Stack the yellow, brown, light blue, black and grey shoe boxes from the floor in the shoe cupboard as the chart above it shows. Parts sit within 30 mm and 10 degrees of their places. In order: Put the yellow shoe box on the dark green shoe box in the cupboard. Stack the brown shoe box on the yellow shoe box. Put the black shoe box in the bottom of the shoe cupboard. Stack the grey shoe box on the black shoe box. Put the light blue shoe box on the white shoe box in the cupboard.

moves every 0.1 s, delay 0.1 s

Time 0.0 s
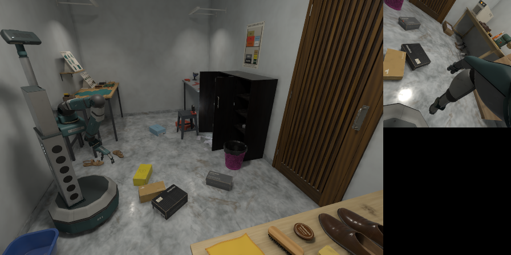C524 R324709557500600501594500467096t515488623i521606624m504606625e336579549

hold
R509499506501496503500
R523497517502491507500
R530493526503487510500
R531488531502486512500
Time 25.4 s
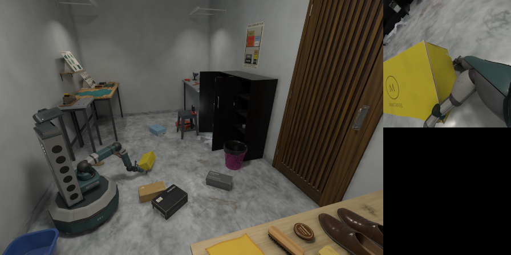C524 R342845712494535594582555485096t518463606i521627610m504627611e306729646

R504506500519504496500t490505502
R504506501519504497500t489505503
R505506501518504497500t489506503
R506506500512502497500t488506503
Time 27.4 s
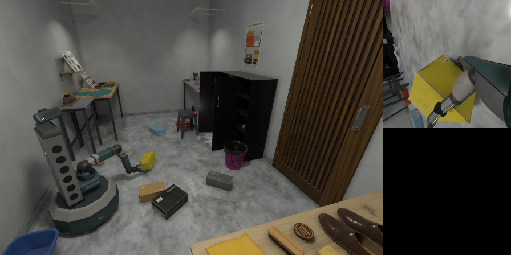C524 R348838716526489596547588498096t515473613i521624611m504625611e305735647

R509498498505508514500i500489504
R508498498505508512500t500512504i500492503
R507498498504506510500t501513503i499489503m500498500
R505498499503505507500t502508502i499489504m500497501
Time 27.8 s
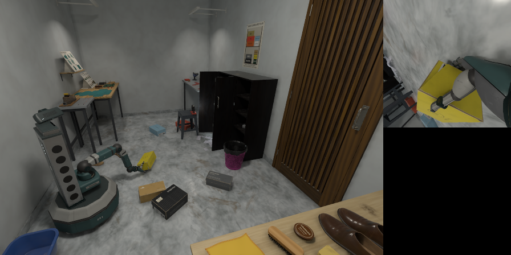C524 R352838714540488591528596501096t515493623i521615615m504618614e305733646

R503498500502503505500t502507501i499488506m500493505
Rt503499499i499493505m500496505
Rt503495498i499495504m500497504
Rt504492497i499498501m500500501
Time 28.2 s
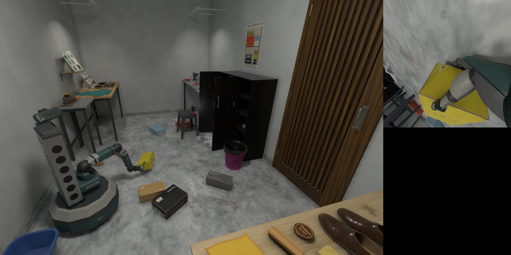C524 R354837714545489589521598502096t514493623i521613618m504615618e306731646

Rt502495499i499498502m500499502
R499500500501500501500t499495499i500499501m500499502
Rt498486494i501511494m500508496
Rt498485493i501512492m500509495
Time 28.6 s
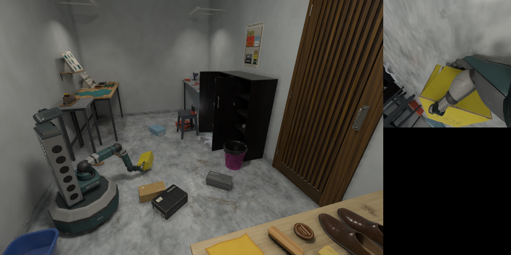C524 R354837714546489588520598502096t516487621i521613619m504615619e306731646

Ri501510493m500508495
Ri500503498m500502498
Rt500498499
R500500500500500500500i500498502
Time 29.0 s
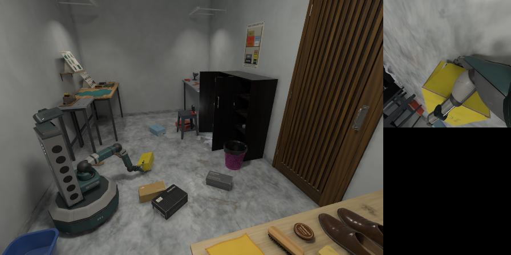C524 R354837714546488588520598503096t515472614i522625611m504625613e306731646

Rt501500499i500497502m501498501
Ri500496502
Ri500496502m500498501
Ri499496502
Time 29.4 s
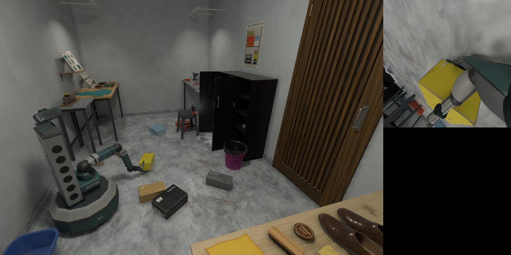C524 R354837714546489588520598502096t516471613i521624612m504623614e306731646

Ri499496502
hold
Ri500497502
hold
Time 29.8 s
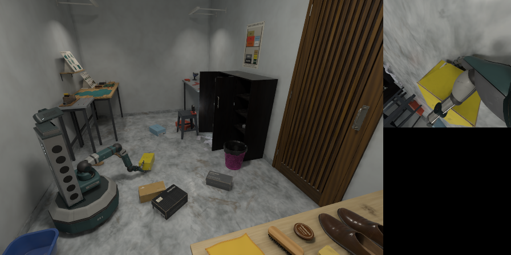C524 R354837714546489588520598502096t516472613i521622613m504622615e306731646

hold
R496499500500498496500t500502502i500499501m500496504
R491497500499495492500i500501500
R486487504495494495500m500495504
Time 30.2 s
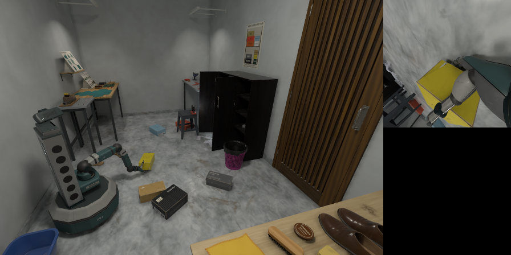C524 R353837714543487589524597503096t516473614i521622614m504621617e305732646

R483475510490494501500t500502501m500500499
R482466516487494505500t500502502i500499500
R484463520485494506500t500503502
R491462525484494507500t500503502i500495503m500497501
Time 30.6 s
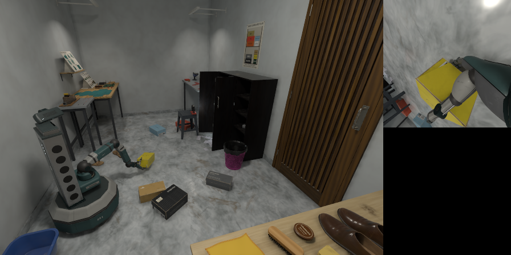C524 R345827719535502594522597490096t516476616i521623613m504621616e301719646

R498462529483495507500t500511504i500488506m500493503
R502464531482495507500t501524507i499480508m500488504
R504466532482494506500t502534507i499475508m500486503
R504470534483495507500t502528504i499481505
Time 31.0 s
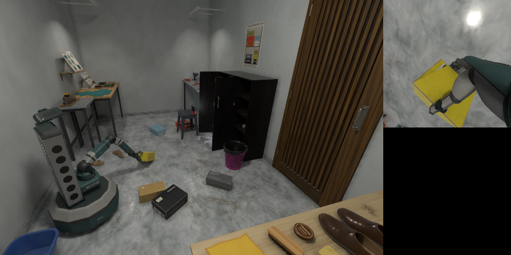C524 R344813731526529592514593467096t516493623i521609620m504612620e296704644

R503475535484495507500t500517501i500487503m500494502
R502480531485496507500t498468492i501520494m500511499
R501484526487497506500t498462491i501527492
R501490519491497504500t499471492i501525491
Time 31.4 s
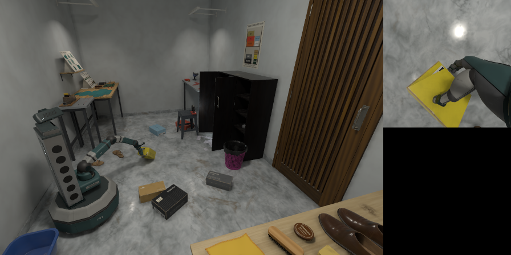C524 R345802745515554583508583445096t516487621i521615618m504614620e295712647

R500494512495498502500i501512494
R500496507i500498501
R500498504499500500500i500492504
hold
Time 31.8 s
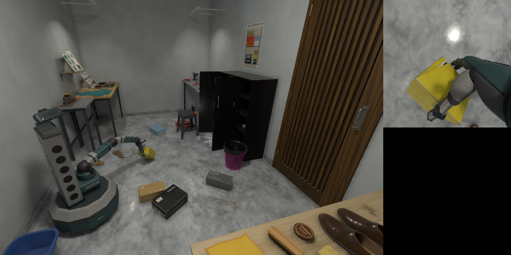C524 R345801748513558580507580441096t515477617i522623615m504618619e295717649

R499500500500500500500i500495502
hold
Ri499497501
hold
hold
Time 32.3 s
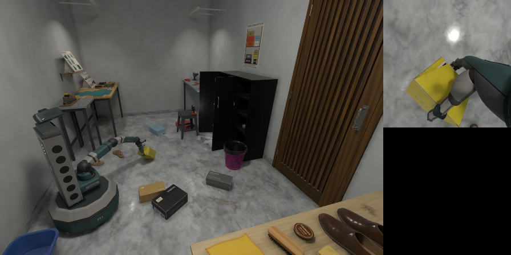C524 R345801748513558580507580441096t515477617i521616618m504617619e295718649

R500492508503499498500
R500484516506497496500
R500482518506497496500
R500486518505498497500
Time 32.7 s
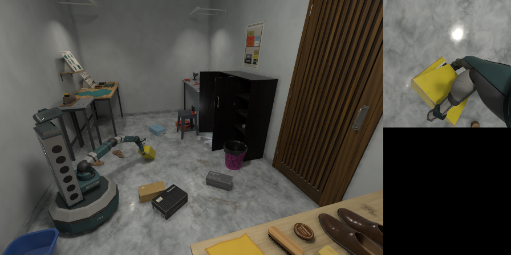C524 R345796753512554584511583445096t515477617i521616618m504617619e295717649

R498491517504499498500
R496495514503499499500
R495499510502499499500
R495503506502500499500i501499501
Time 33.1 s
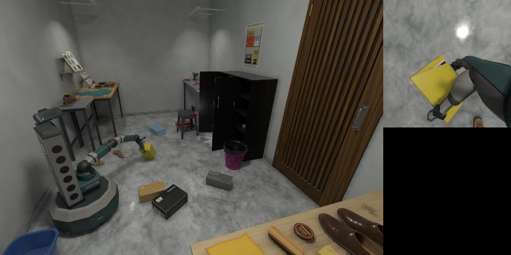C524 R344793760512549586515585450096t515477617i521616618m504617619e293722651

R496503504
R497501502501500500500
R498501501
Ri499500500
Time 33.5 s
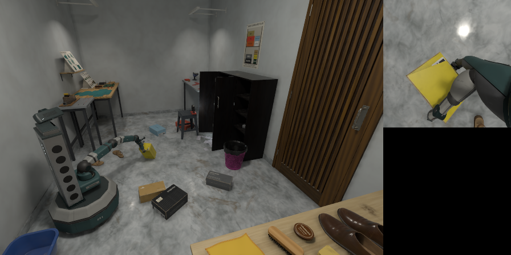C524 R343794761512548587515586451096t515477617i522615619m504617619e293722652

hold
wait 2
R499504493499501501500
R498510486497502502500i500500499
R497515482496503503500
